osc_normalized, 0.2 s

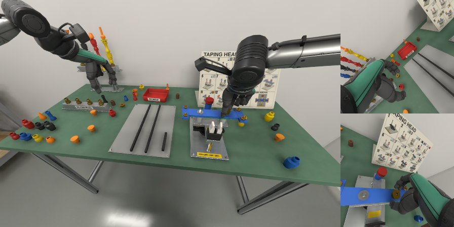R 503 -145 148, -1 0 -100, 88 -47 -1, 39, tips 16 21 124, 23 74 125, 7 75 125, -10 41 62, -22 39 55. L 527 305 215, -1 0 -100, -99 17 1, 56, tips 15 -11 125, 24 -82 126, 6 -82 125, -10 -40 66, -22 -39 59. Base. Head 7 31. Camera 165 11 409, 75 10 -65, 12 -99 -2

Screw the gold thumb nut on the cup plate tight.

[0.007, -0.001, -0.003, 0.007, 0.005, 0.522, 0.29, 0.000, 0.000, 0.000, 0.000, 0.000, 0.000, -0.002, -0.028, 0.004, 0.000, 0.000, 0.000, -0.003, 0.006, 0.004, 0.000, 0.000, 0.000, 0.000, 0.000, 0.000, -0.18, 0.000, 0.000, 0.000, 0.000, 0.000, 0.000, 0.000, 0.000, 0.000, 0.000, 0.000, 0.000, 0.000, 0.000, 0.000, 0.000, 0.000, 0.000, 0.000, 0.000]
